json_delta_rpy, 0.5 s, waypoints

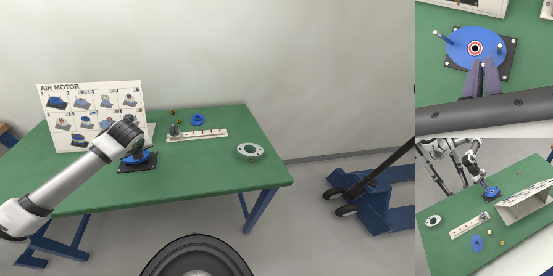R 681 194 107, 52 22 -82, 40 -92 0, 6. Camera 252 -13 547, 72 -12 -69, -16 -99 0

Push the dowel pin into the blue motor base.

{"arm": {"position": {"x": 0.3, "y": 2.0, "z": -4.6}, "rotation": {"roll": 0.0, "pitch": -0.2, "yaw": 0.1}, "grip": 0.00}}
